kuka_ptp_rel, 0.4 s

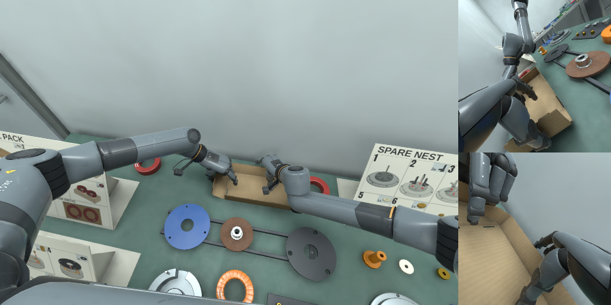R joints 38 46 -82 88 -9 -30 85, 573 -88 23, 18 6 -98, 90 39 19, 73, tips 16 -16 120, 29 104 124, 6 43 75, -13 40 67. L joints 47 47 -70 86 116 -44 -75, 511 66 52, 0 -21 -98, 6 98 -21, 51, tips 17 0 124, 27 -90 125, 6 -44 75, -13 -40 67. Torso joints 820. Base. Head 6 52. Camera 123 9 718, 61 6 -79, 10 -99 0

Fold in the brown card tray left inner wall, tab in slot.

R: PTP_REL {A1 0.08, A2 -0.07, A3 -0.03, A4 -0.15, A5 0.14, A6 0.07, A7 -0.06}
R: GRIP(75.4)
L: PTP_REL {A1 5.90, A2 -1.66, A3 -6.24, A4 3.75, A5 -8.71, A6 2.93, A7 13.24}
L: GRIP(35.7)
L: SET_thumb({thumb_x -0.7, thumb_y -2.2, thumb_z 0.0})
SET_base({forward 0.1, left 0.0, turn_left 0.05})
